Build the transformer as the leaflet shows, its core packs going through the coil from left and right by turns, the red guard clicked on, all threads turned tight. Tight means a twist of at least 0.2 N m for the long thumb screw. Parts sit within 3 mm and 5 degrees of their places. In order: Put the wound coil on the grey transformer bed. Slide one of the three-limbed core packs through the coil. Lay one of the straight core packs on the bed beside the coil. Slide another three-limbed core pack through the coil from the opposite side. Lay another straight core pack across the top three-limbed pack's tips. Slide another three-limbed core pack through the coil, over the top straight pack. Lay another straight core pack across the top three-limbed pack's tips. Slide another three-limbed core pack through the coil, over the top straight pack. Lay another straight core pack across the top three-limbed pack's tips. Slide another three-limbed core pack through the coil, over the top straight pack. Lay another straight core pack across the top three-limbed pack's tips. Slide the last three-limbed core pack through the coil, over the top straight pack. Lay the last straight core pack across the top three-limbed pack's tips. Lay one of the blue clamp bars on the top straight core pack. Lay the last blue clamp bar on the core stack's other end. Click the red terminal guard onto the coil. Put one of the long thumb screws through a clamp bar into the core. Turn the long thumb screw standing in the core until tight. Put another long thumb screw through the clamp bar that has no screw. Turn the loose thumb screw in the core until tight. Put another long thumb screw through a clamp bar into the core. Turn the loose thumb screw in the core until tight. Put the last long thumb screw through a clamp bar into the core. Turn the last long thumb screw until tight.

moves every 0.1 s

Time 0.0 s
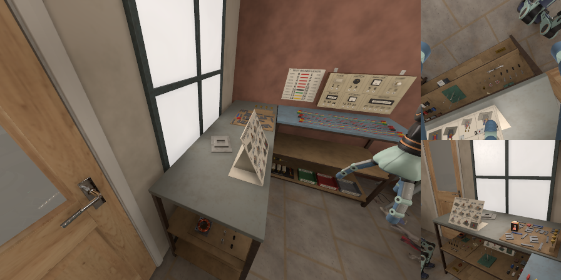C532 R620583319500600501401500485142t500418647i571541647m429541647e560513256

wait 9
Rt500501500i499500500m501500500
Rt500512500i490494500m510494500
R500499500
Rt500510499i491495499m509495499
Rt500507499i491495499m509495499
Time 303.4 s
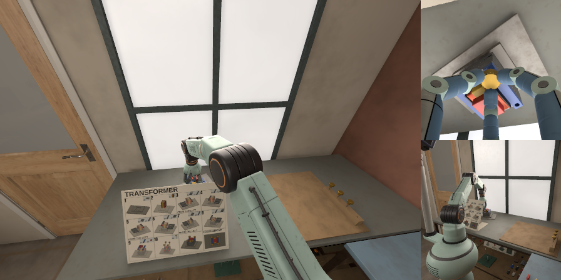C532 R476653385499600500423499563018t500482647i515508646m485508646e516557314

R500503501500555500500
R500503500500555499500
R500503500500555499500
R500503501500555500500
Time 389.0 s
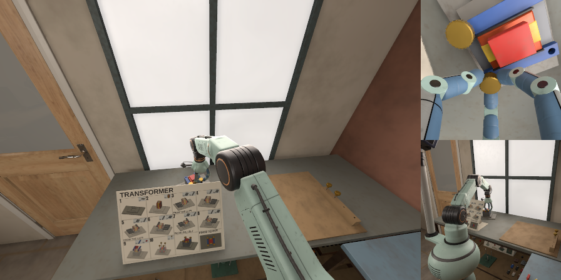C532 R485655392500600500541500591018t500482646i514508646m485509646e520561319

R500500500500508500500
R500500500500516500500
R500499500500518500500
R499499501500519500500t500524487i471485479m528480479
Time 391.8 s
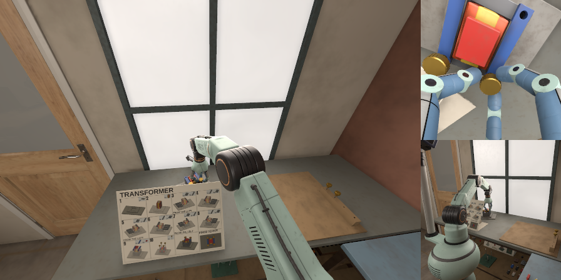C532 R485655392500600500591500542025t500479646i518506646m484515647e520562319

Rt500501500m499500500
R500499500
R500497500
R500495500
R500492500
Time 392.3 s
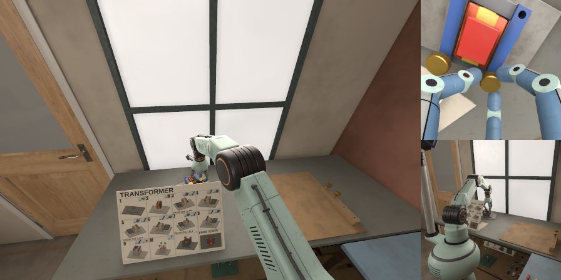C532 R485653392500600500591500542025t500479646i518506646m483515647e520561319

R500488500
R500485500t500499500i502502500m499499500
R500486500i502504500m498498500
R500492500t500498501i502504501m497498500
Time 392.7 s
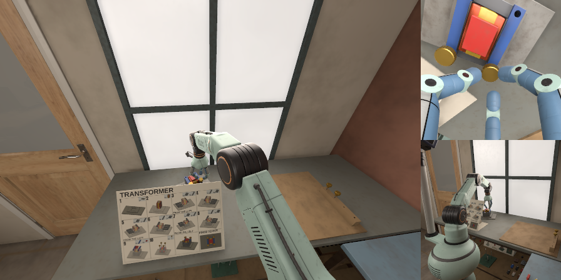C532 R485648393500600500591500542027t500479646i519508646m482514647e520559318

Ri501503501m498498500
Ri501502501
Rm499499500
R501497500t500495500i505504500m495502500
R504490499
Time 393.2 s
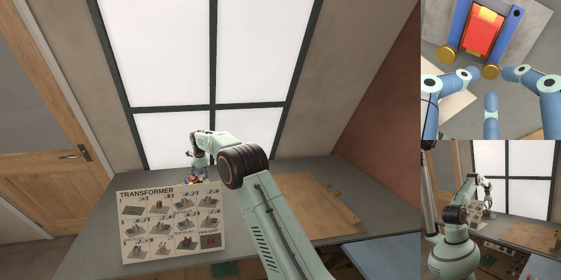C532 R485646392500600500591500542034t500475647i522512647m478513647e521558317

R510484498500499500500
R523484497500497500500
R535488496500496500500
R545493494500495500500
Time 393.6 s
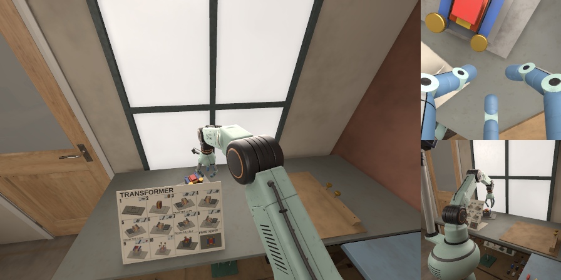C532 R497640391499600500589500547040t500472647i524514647m476514647e526551315

R551497493499493500500
R554498493499492500500
R555499493500492500500
R555500492500491500500
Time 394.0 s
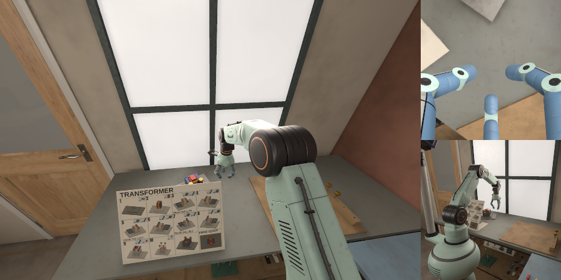C532 R521640388499600500582501557040t500472647i525514647m476514647e538542311

R554500492500490500500
R555500493500490500500
R555499493500490499500
R554500493499490499500
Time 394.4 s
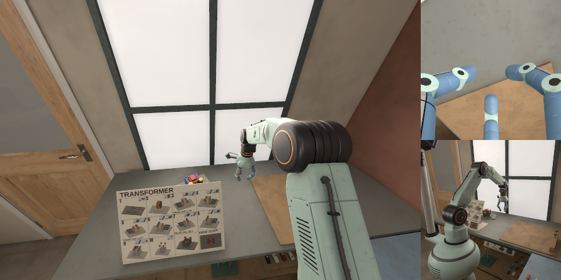C532 R546640386499600500572501569040t500472647i525514647m476514647e549537308

R554500493500490500500
R555500493500489500500
R555499493500489499500
R554500492500489499500
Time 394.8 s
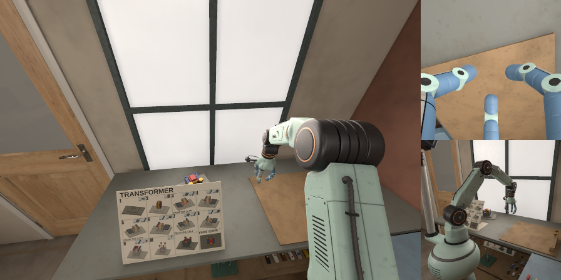C532 R570640383499600500560501580040t500472647i525514647m476514647e560536307

R554500492500489500500
R554500493500489500500
R555500493500489499500
R555500493500489499500
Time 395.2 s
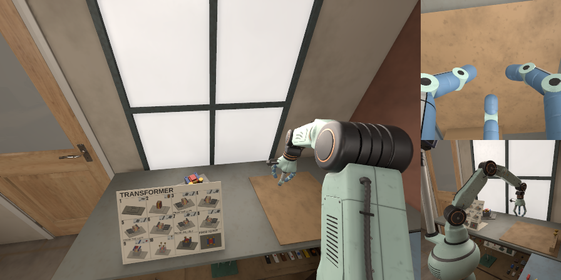C532 R595640380499600500545500589040t500472647i525514647m476514647e570537306

R554500493500489500500
R554499493500490500500
R554500493500491499500
R555500493500491499500
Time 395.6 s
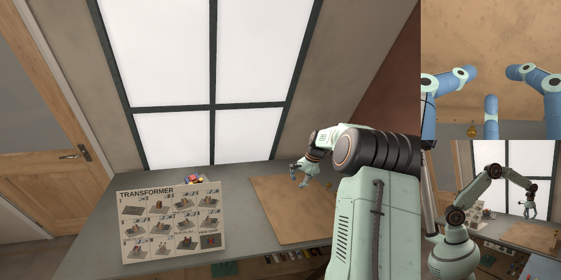C532 R619640377499600500531500595040t500472647i525514647m476514647e582541306

R555500493500491500500
R555500493500491500500
R554501493500492499500
R552502493500493499500
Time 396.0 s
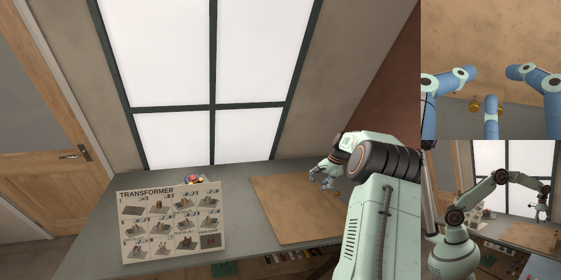C532 R643640375498600500518501598040t500472647i525514647m476514647e595550307

R548504494500494500500
R540508495500495500500
R529513497501496499500
R516516498
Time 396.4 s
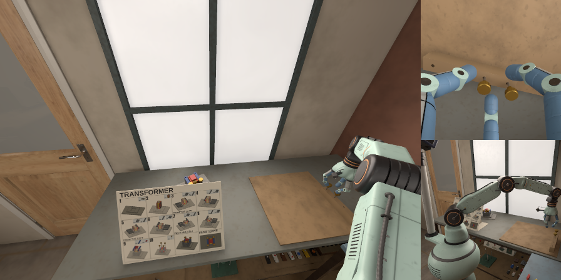C532 R659644373498600500511500599040t500472647i525514647m476514647e605561308

R507514499
R502508500
hold
R500500500
hold
B500499500
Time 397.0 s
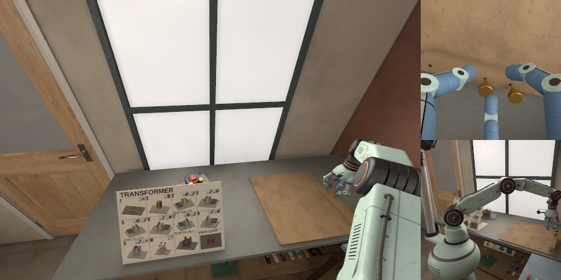C532 R660647373499600500511500599040t500472647i525514647m476514647e607563308

B500493500
B501485500
B502479500
B502477500
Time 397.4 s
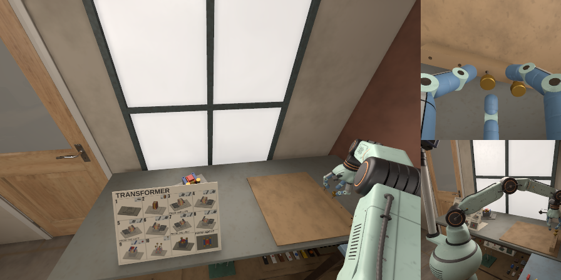C532 R660647373499600501511500599040t500472647i525514647m476514647e607563308

B501480500
B501487500
hold
hold
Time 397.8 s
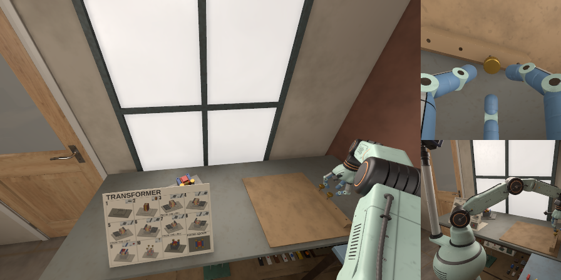C532 R660647373499600500511500599040t500472647i525514647m476514647e606563308

hold
hold
hold
hold
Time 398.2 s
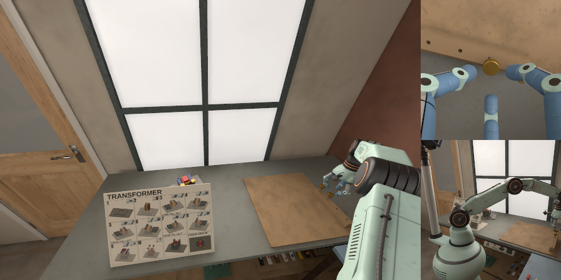C532 R660647373499600501511500599040t500472647i525514647m476514647e607563308

hold
R500508500
R500516501
R500519501
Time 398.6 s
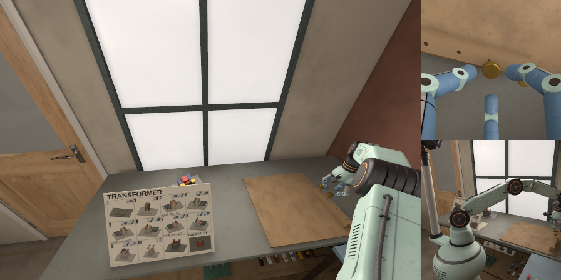C532 R660650373499600500511500599040t500472647i525514647m476514647e607564308

R500518500
R500514500
R500510500
R500506500
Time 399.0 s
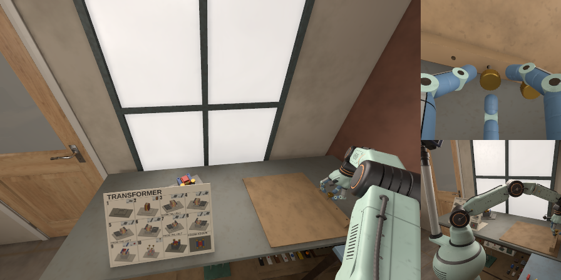C532 R660656373499600500511500599040t500472647i525514647m476514647e608567309

R500503500
hold
Rt500506500i496497500m504497500
hold
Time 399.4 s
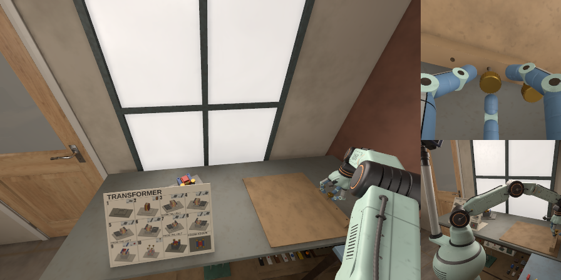C532 R660658373499600500511500599040t500472647i524514647m476514647e608567309

Rt500506500i496498500m505497500
Rt500506500i495498500m505497500
Rt500506500i495498500m505497500
Rt500504500i495497500m505497500
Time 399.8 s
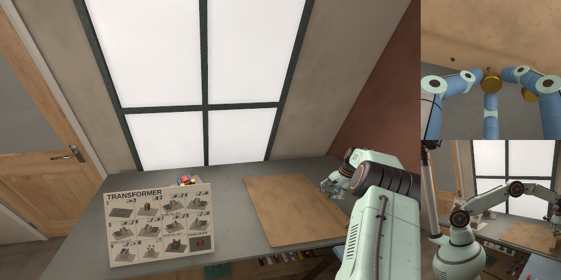C532 R660658373499600500511500599024t500481647i518511647m482510647e608567309

Rt500500499i495497500m505497500
Rt500505498i496498498m504498498
Rt500512495i488493494m512493494
Rt500518491i481489488m519489488
Rt500519490i479488486m521488486
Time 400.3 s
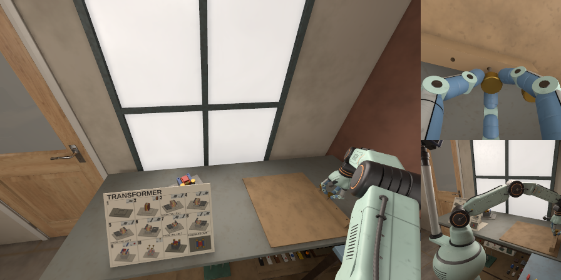C532 R660658373499600500511500599019t500483647i516509647m485509647e608567309

Rt500518491
Ri480488487
R500497500
R500494500
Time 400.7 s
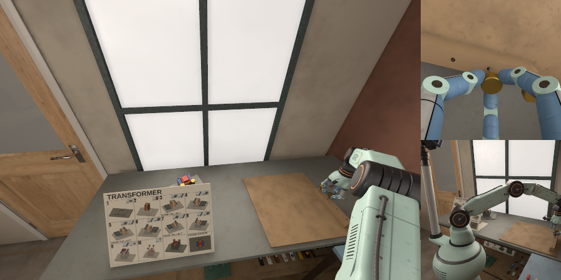C532 R660657373499600500511500599018t500484646i516509646m485508646e608567309

R500490500
R500487500
R500482500
R500479500
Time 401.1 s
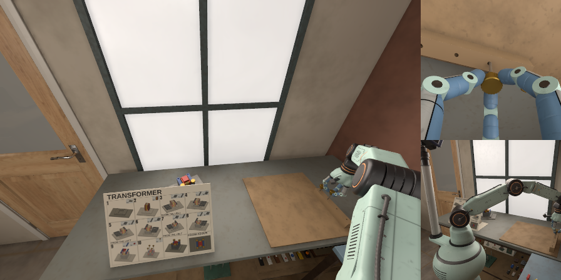C532 R660652373499600501511500599018t500484646i516509646m485508646e607565308

R500476500
R500474500
R500472500
R500474500
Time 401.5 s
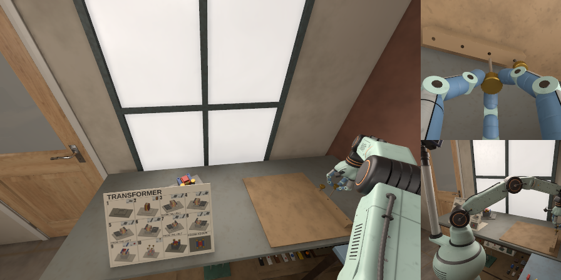C532 R660642373499600501511499599018t500484646i516509646m485508646e606561307

R500478500
R500482500
R500490500
hold
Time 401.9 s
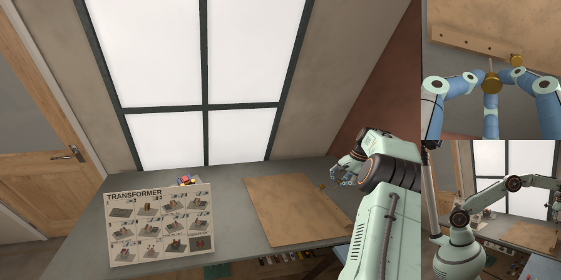C532 R660632373499600501511499599018t500484646i516509646m485508646e605559306

hold
hold
hold
B500502500
B500506500
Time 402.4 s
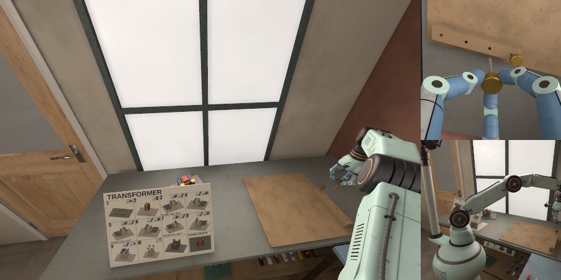C532 R660633373499600501511500599018t500484646i516509646m485508646e605559306

B500511500
B500518500
B500523500
B500528500
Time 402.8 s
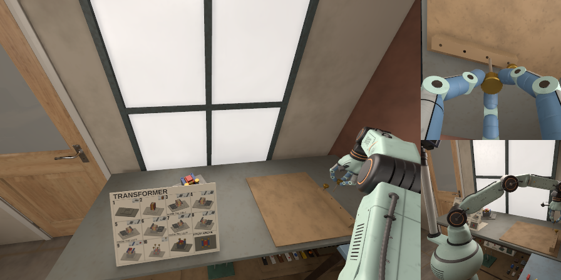C532 R660633373499600500511500599018t500484646i516509646m485508646e605559306

B500531500
B500533500
B500534500
B500534500
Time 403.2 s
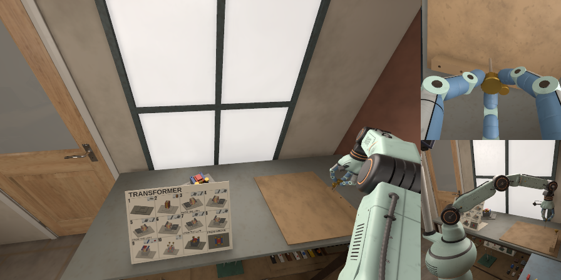C532 R660633373499600500511500599018t500484646i516509646m485508646e606559306

B500533500
B500531500
B500529500
B500525500
